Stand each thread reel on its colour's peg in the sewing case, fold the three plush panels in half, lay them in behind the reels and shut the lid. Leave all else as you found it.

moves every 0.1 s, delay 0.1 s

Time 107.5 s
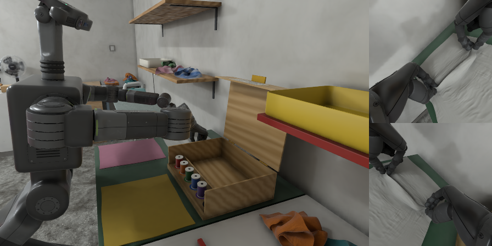C518 R516617513496600507581499559000t517540623i525556626m506555626r490543556l478542551e494555417 L500618553502600493401501486000t516467623i523455624m505453620r490457556l478458551e398560561

R501491497e500501500 L499491499
R502483498m498477487e500501499 L500483499
R500477498e501497499 L500476499m499511494
R498474497i494477489 L498474498
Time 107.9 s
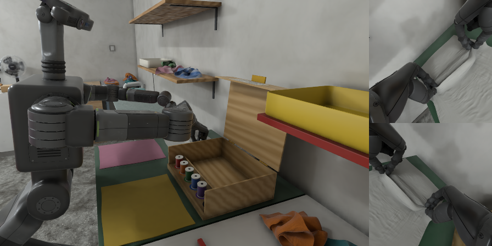C518 R516613513496600506581500558000t517540623i524555626m506555626r490543556l478542551e494556416 L501614552501600493401500486000t516467623i523455624m506453621r490457556l478458551e398559561

R497475496t504539477m498478486 L497475496
R497476493 L496476494
R497476491m498477486 L496476492
R496477490 L495477490
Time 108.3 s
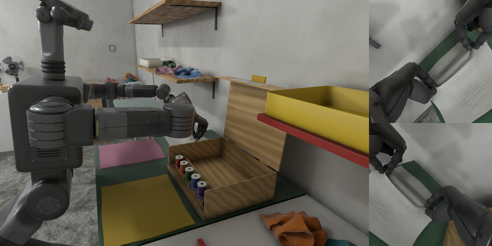C518 R515603511497600506581499558000t517540623i525554626m506555626r490543556l478542551e495552414 L499604551501600493401501486000t516467623i523455624m506453621r490457556l478458551e397556562

R495477489 L495477489
R494478488 L494479488
R494479488e505486491 L495479489
R494479488 L495479488
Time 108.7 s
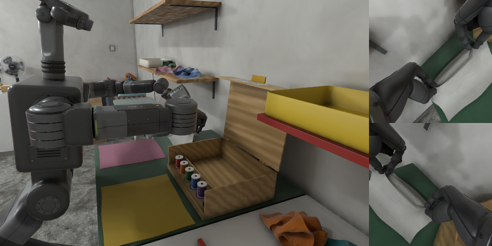C518 R513595508497600506581499558000t517540624i525554626m506554626r490543556l478542551e497548410 L497596547502600494401501486000t516467623i523455624m506453621r490457556l478458551e395553562

R495480487 L494480487
R494480486 L494480485
R494481484 L493481484
R493481483 L494481483
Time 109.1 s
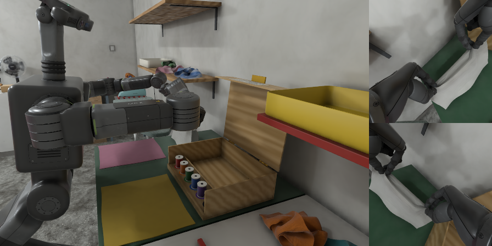C518 R511587503497600506581499558000t517540624i525554626m506554626r490543556l478542551e499543406 L495588542502600494401501486000t516467623i523455624m506453621r490457556l478458551e395551563

R493482483 L493482484e501491500
R494486486 L494486486
R496489490 L496489490
R497495494 L497495494
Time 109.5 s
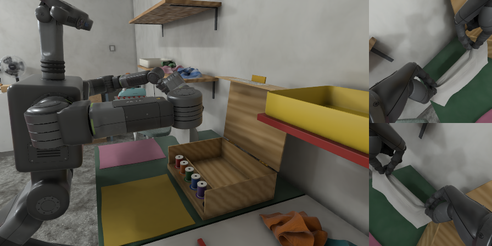C518 R508581497497600506581499558000t517540624i525554626m506554626r490543556l478542551e501539401 L492582537502600494401501486000t516467623i523455624m506453621r490457556l478458551e395548563

hold
hold
hold
hold
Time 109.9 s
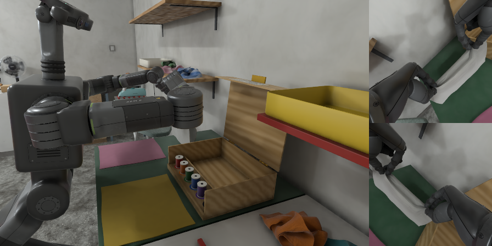C518 R508580497497600506581499558000t517540624i525554626m506554626r490543556l478542551e501538400 L492581536501600493401500486000t516467623i523455624m506453621r490457556l478458551e395548563

hold
hold
hold
hold
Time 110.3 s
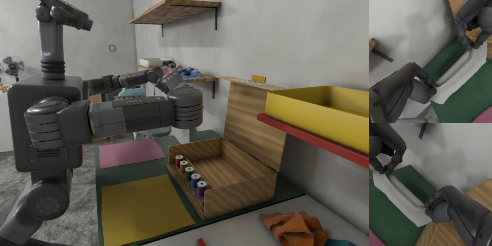C518 R508580497497600506581499558000t517540624i525554626m506554626r490543556l478542551e501538400 L492581536501600493401500486000t516467623i523455624m506453621r490457556l478458551e395548563

hold
hold
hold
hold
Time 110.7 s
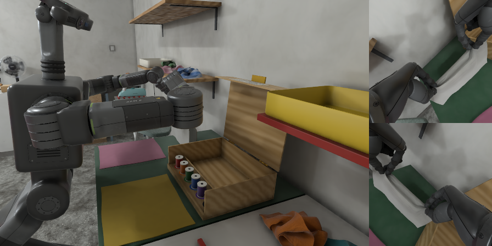C518 R508580497497600506581499558000t517540624i525554626m506554626r490543556l478542551e501539400 L492581536501600493401500486000t516467623i523455624m506453621r490457556l478458551e395548563

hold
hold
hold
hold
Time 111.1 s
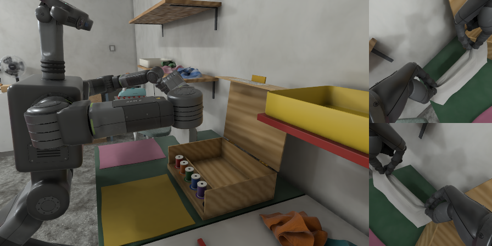C518 R508580497497600506581499558000t517540624i525554626m506554626r490543556l478542551e501539400 L492581536501600493401500486000t516467623i523455624m506453621r490457556l478458551e395548563

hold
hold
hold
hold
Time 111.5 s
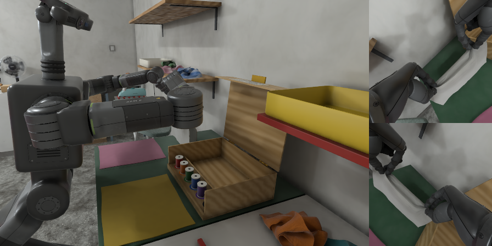C518 R508580497497600506581499558000t517540624i525554626m506554626r490543556l478542551e501539400 L492581536501600493401500486000t516467623i523455624m506453621r490457556l478458551e395548563

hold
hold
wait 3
R497491495 L497490495
R495482490 L495482490
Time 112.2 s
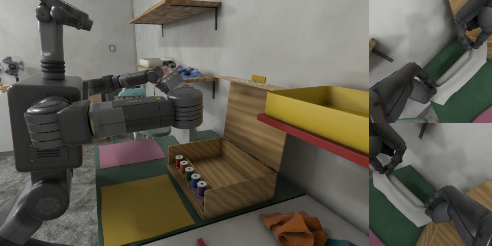C518 R508580497496600506581499558000t517540624i525554626m506554626r490543556l478542551e501539400 L492581536501600493401500486000t516467623i523455624m506453621r490457556l478458551e395548563

R492473484500500500500 L492473485
R491470480 L491471480
R491471478 L491470478500500501500
R493475477e502485484 L492475477
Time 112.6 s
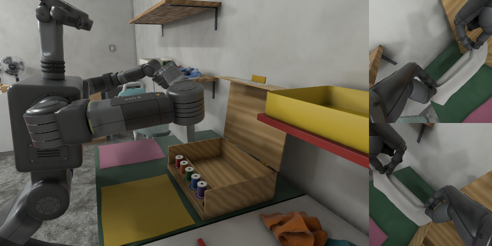C518 R505570491497600506581499558000t517540624i525554626m506554626r490543556l478542551e502534396 L489571530502600494401501486000t516467623i523455624m506453621r490457556l478458551e395545563

R494482476499500501500e502488483 L494482476
R495488475e503493480 L495488474
R496492472 L496492472
R498493469 L497494469e514493497
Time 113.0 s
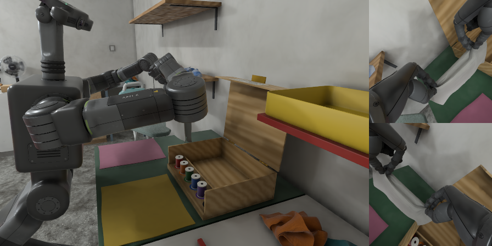C518 R502564481496600505581500558000t517540624i525554626m506554626r490543556l478542551e502530389 L486565521501600493401500486000t516467623i523455624m506453621r490457556l478458551e399542562

R499493467 L499494467
R500495465 L500495465
R501496463 L501496464
R502496463 L502496463
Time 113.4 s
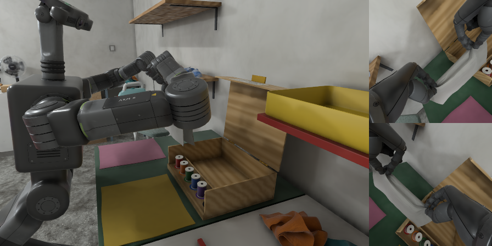C518 R501562470496600506581500558000t517540624i525554626m506554626r490543556l478542551e503530377 L485563509501600493401500486000t516467623i523455624m506453621r490457556l478458551e406540560

R502497462 L502496462
R503497462 L502497462
R503497463 L502498463
R502498464e492501463 L502499464e527493487
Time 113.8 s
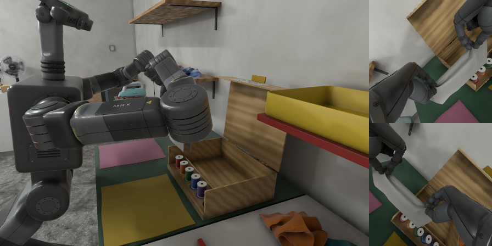C518 R502561455496600506581500558000t517540624i525554626m506554626r490543556l478542551e502531363 L486562495501600493401500486000t516467623i523455624m506453621r490457556l478458551e417538556

R502499464 L501499464e527492485
R502500463 L502499463e529492482
R503500462 L502500462e530492479
R503501461 L503501462
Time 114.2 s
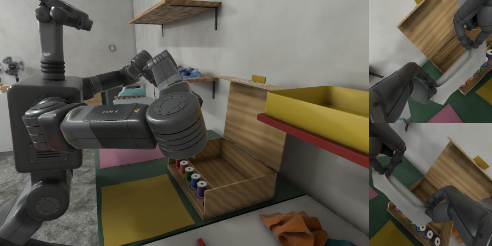C518 R502561439496600506581500558000t517540624i525554626m506554626r490543556l478542551e497532348 L487562478501600494401500486000t516467623i523455624m506453621r490457556l478458551e428535549

R503501462 L503501462
R503502463 L503502463
R503502464 L503503465
R502502467 L502504468
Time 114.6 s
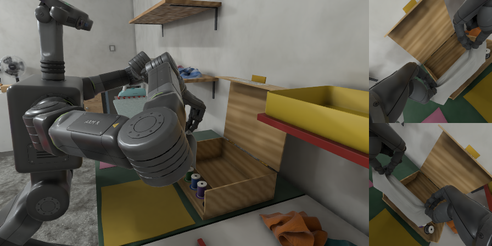C518 R504562424496600506581500558000t517540624i525554626m506554626r490543556l478542551e489536332 L488563463501600494401500486000t516467623i523455624m506453621r490457556l478458551e440532539

R502503471 L501504471
R501505476 L500504475
R500509480 L500509480
R499515483 L499516484
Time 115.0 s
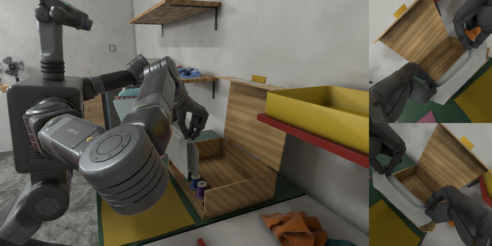C518 R504564413496600506581500558000t517540624i525554626m506554626r490543556l478542551e480538321 L488565452501600494401500486000t516467623i523455624m506453621r490457556l478458551e448532529

R499525485 L499526486
R499531488 L498531488e507514493
R499529491 L498529492
R499520495 L498521495
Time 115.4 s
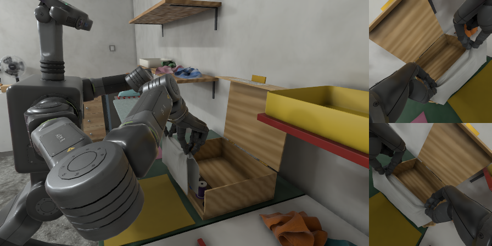C518 R504573407495600505581501558000t517540624i525554626m506554626r490543556l478542551e473542314 L488574446500600494401500486000t516467623i523455624m506453621r490457556l478458551e451536524

R498510498 L498511499
hold
L499499501
hold
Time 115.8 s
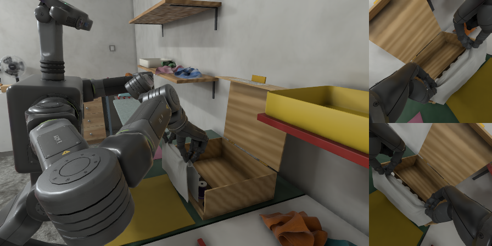C518 R504579405495600505581501558000t517540624i525554626m506554626r490543556l478542551e470543312 L488580445501600494401500486000t516467623i523455624m506453621r490457556l478458551e452539523

hold
hold
hold
R499499502 L498499503
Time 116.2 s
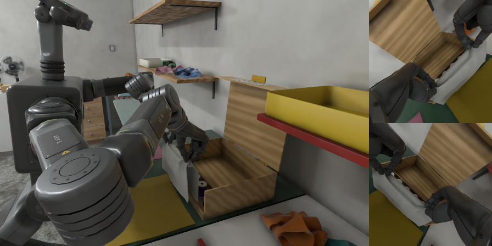C518 R504579405496600505581500558000t517540624i525554626m506554626r490543556l478542551e470543312 L488580444501600494401500486000t516467623i523455624m506453621r490457556l478458551e452539523

hold
hold
hold
hold
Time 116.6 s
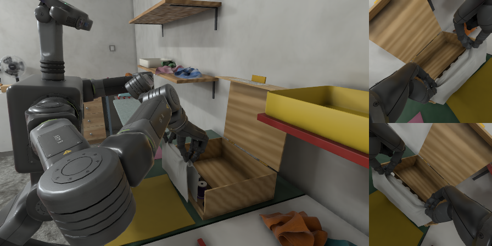C518 R504579406496600505581500558000t517540624i525554626m506554626r490543556l478542551e470543312 L488580445501600493401500486000t516467623i523455624m506453621r490457556l478458551e452539524

hold
hold
hold
hold
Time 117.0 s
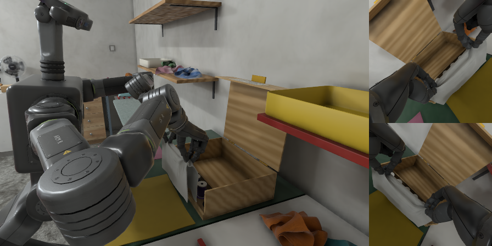C518 R504579406496600505581500558000t517540624i525554626m506554626r490543556l478542551e470543312 L488580445501600494401500486000t516467623i523455624m506453621r490457556l478458551e452539524

hold
hold
hold
hold
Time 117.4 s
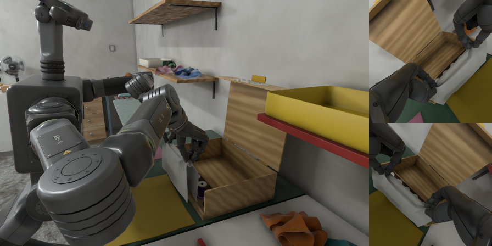C518 R504579406496600505581500558000t517540624i525554626m506554626r490543556l478542551e470543312 L488580445501600494401500486000t516467623i523455624m506453621r490457556l478458551e452539524

hold
hold
R503501502 L503501503
R508503505 L508504505
R514506507 L514506508
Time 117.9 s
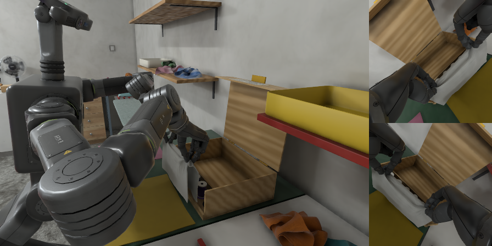C518 R505579406496600505581500558000t517540624i525554626m506554626r490543556l478542551e471543312 L489581445501600494401500486000t516467623i523455624m506453621r490457556l478458551e452539524

R517508508 L517508509
R518508509 L518508509
R518508508500500499500 L518509509
R517508508501500498500e507501507 L517508509500500499500
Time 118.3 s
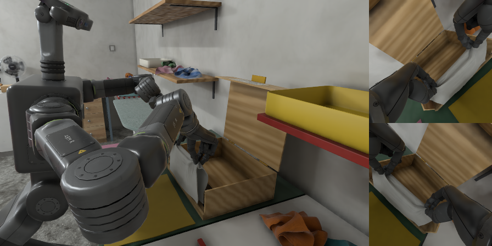C518 R512583409495600505581501558000t516540624i525554626m506554626r490543556l478542551e475545316 L496584448500600494401500486000t516467623i523455624m506453621r490457556l478458551e451542525

R517508508 L517509509501500498500
R518508509501500498500 L518509509501500497500
R518509509501500498500 L518509509e499503501
R518509509501500497500 L518509510501500498500
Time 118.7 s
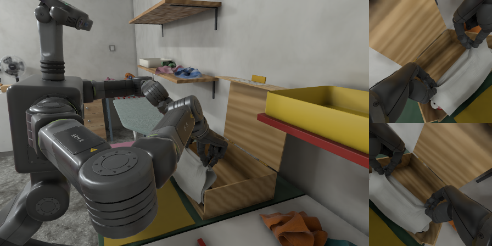C518 R520587412497600506581498559000t516540624i525554626m506554627r490543556l478542551e478546319 L504588451503600494401502486000t516467623i523455624m506453621r490457556l478458551e451545526

R517508508 L517509509501500497500
R516509508501500497500 L516510508501500497500
R516510508501501497500 L516510509501500497500
R516511508501501496500 L516511508501500497500
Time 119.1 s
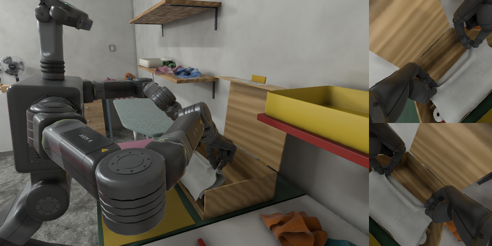C518 R528591415501600508581495559000t516540624i525554626m506554627r490543556l478542551e481548322 L512593454506600496401505487000t516467623i523455624m506453621r490457556l478458551e450546526

R516512507501500496500 L516512508501500496500
R515512507502500496500 L516512508502500495500
R515512507502500496500 L515513508502500495500
R515512507502500495500 L514513508502500496500e501506498
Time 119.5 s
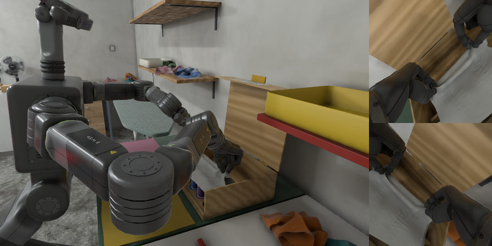C518 R535596418505599509581490558000t516540624i525554626m506554627r490543556l478542551e484550325 L519598457511599498401510487000t516467623i523455624m506453621r490457556l478458551e450550525

R515512508502500495500 L515513508501500496500e501506498
R515512508502500495500 L515512508502500495500e501507497
R515512507502500495500 L515512508502500495500e501509497
R515512507502500495500t505540477 L515512508502500494500e501509496
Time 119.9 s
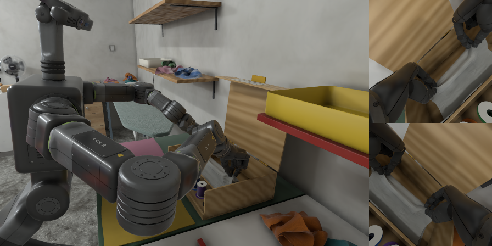C518 R542602421512599512580484558000t517540624i525554626m506554627r490543556l478542551e485554328 L526603460516599500402516488000t516467623i523454624m506453621r490457556l478458551e451552525

R516512507502500495500 L516512508502500494500e501509496
R516511508502500494500 L516511508502500494500e502509495
R515511508502500494500m498477485 L516512508502500495500e502509495
R516510507502501495500 L516511508502500495500
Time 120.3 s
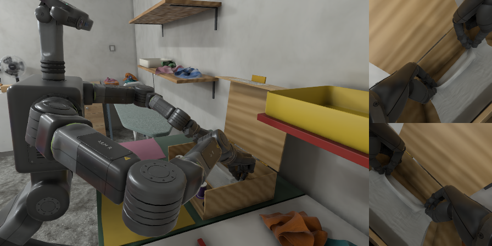C518 R549607423519597514578476558000t517542623i524552625m506554627r490543556l478542551e487557331 L533609463524597503404524488000t516467623i523454624m506453621r490457556l478458551e451556523

R516509508502501496500t504535478e505506510 L516509508502500495500
R513507506502500496500e504504508 L512507507
R508504505 L508505505501499497500m499512493
R504501502 L504501502
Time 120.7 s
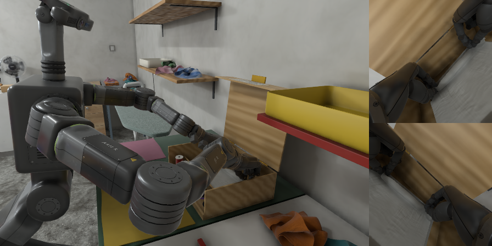C518 R555611426524596517577471557000t517544623i524550624m506555627r490543556l478542551e489560334 L539613466528596505405529489000t516467623i523454624m506453621r490457556l478458551e452559521

L501500501500500499500
L499499501
hold
hold
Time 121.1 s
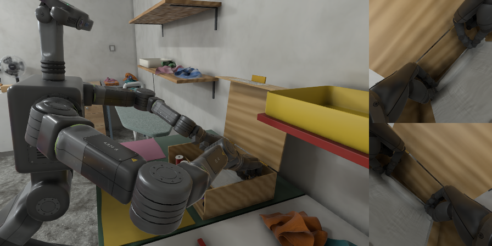C518 R556611426525595517577470557000t517544623i524550624m506555627r490543556l478542551e489560335 L540613466530595505405530488000t516467623i523454624m505453621r490457556l478458551e452560521

hold
Rt503531481i495486492m498480487r500500501l500499501 Lt504465483i494515492m500509494l500500501
R498498500t500512493i498498498m499494494r500498503l501498503 L498498500t501482494i499500499m501496500r500502504
Rt498488501i500515501m500511498r500499505l501498506 Lt499503500i501482502m501481503r500503508l501502504
R498498500t497477502i499520501m500516499r500499505l501498507 L498497500t499512502i501479502m501478504r500502505l501503507
R498498500t497474503i500518501m501516500 L498497500t498517502i499479500m501479503r500500503l501502506
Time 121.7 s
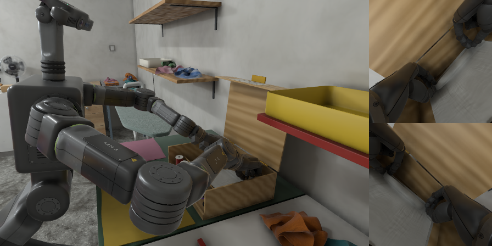C518 R556611426525595517577470557004t517541622i524557624m506561625r490542560l478540555e489560335 L540613466530595505405530488007t516465623i524444626m506441624r490460562l478460554e452560521

R497497500t499485501i499511500m500509500r500500502 L497497500t499511501i499488499m500490501r500500502
Rt500496500i500503500m500503500r500500502l500500501 Lt500503500i499495499l500500502
Rr500500502 Lm500498500r500500502
Rt500501500r500500502 Li500501500r500500502
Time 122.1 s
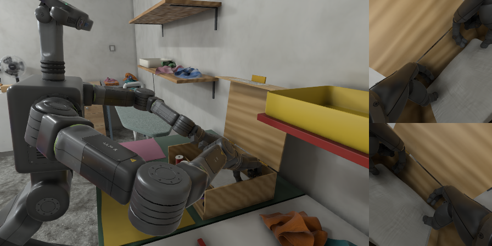C518 R555611426525595517577470557036t515521624i524572625m506572625r490541564l478539559e489560334 L539612466530595505405530488035t515478624i523428625m506428625r490460565l478461559e451560521

Rt500501500
Rr500499501 L500498500
Rr500499501
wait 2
R498492500 L498492500
R496485499499500501500 L496484499499500501500
R493476498499500502500m500499500 L493476498499500502500
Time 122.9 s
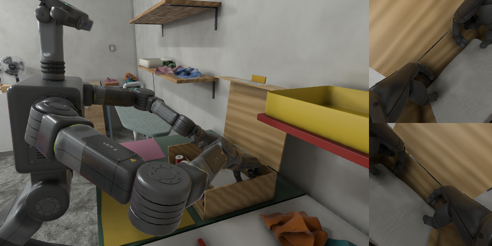C518 R555610426525595517577470557035t515522624i524571625m506572625r490540566l478539559e489560334 L539612466530595505405530488035t515478624i523429625m506428625r490460566l478461559e451559521

R490472498499500503500 L491472497499500503500m500501500e501481503
R489470497498500504500 L489471496499500504500
R488471496498500504500 L488471496498500505500
R487473495498500505500 L487473495497500505500
